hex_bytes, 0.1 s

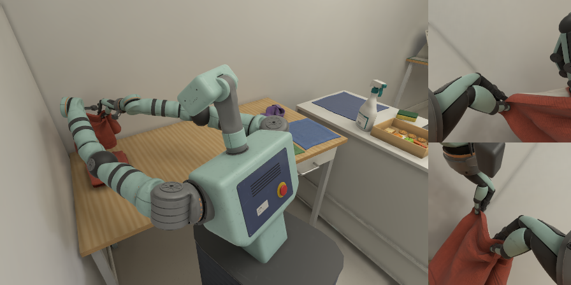R -532 491 1017, -65 74 16, -63 -64 44, 3, tips 13 30 104, 18 43 106, 4 49 103. L -641 460 989, -35 81 48, 55 59 -59, 1, tips 13 -28 106, 18 -41 105, 2 -41 105. Base. Camera 1523, -2 55 84, 100 4 0

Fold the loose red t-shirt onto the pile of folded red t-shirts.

7F47E7824800800800FFF80080080080080080080080080080381F81A800800800FFF800800800800800800800800800800800800
